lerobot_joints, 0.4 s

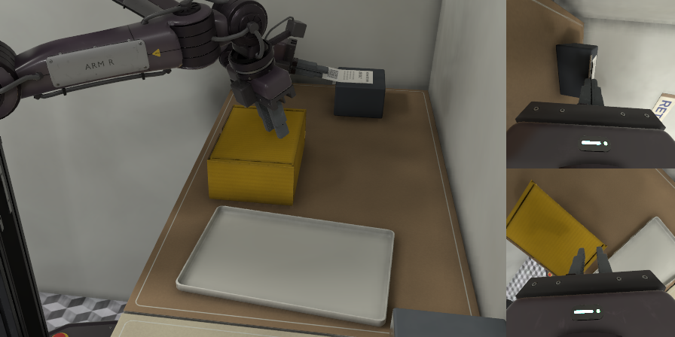R joints -9 -2 -13 108 -12 -81 -7, 453 -83 143, 29 17 -94, 51 -86 0, 22. L joints 5 24 -14 57 -6 26 111, 611 306 82, 95 -25 -17, 17 -4 99, 0. Torso joints 945. Base. Camera 336 -977 593, 7 86 -51, 100 -9 -1
{"right_j1.pos": -8.9, "right_j2.pos": -2.5, "right_j3.pos": -12.8, "right_j4.pos": 108.2, "right_j5.pos": -12.1, "right_j6.pos": -80.8, "right_j7.pos": -6.7, "right_grip.pos": 20, "left_j1.pos": 4.8, "left_j2.pos": 23.8, "left_j3.pos": -13.8, "left_j4.pos": 57.0, "left_j5.pos": -5.9, "left_j6.pos": 25.6, "left_j7.pos": 111.3, "left_grip.pos": 0, "t1.pos": 944.7, "forward.pos": 0.0, "left.pos": 0.0, "turn_left.pos": 0.0}

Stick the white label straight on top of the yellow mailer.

{"right_j1.pos": -8.9, "right_j2.pos": -2.4, "right_j3.pos": -12.8, "right_j4.pos": 108.2, "right_j5.pos": -12.1, "right_j6.pos": -80.8, "right_j7.pos": -6.7, "right_grip.pos": 20, "left_j1.pos": 4.7, "left_j2.pos": 23.8, "left_j3.pos": -13.8, "left_j4.pos": 56.9, "left_j5.pos": -5.9, "left_j6.pos": 25.6, "left_j7.pos": 111.3, "left_grip.pos": 5, "t1.pos": 944.7, "forward.pos": 0.1, "left.pos": 0.2, "turn_left.pos": 0.0}
